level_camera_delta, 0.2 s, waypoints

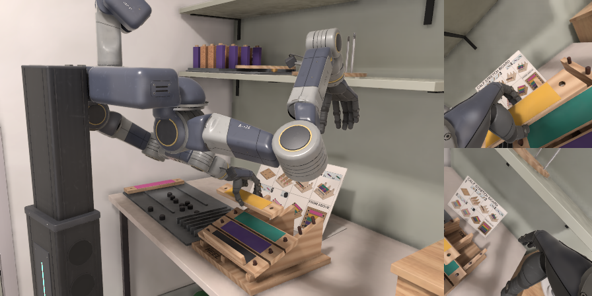R 297 151 980, 0 100 0, 66 0 75, 96, tips 15 -12 123, 21 106 124, 4 106 125, -13 107 122, -28 104 102. L 99 424 1178, 29 94 20, -77 35 -53, 49, tips 15 -14 124, 23 -77 125, 6 -77 125, -10 -43 56, -22 -41 51. Base. Camera 604, 0 21 98, 100 -2 0

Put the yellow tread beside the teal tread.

R500500500500500500500 L546498461501501498485t501481497i499508499m500508498r500500500l501501501 B500500500
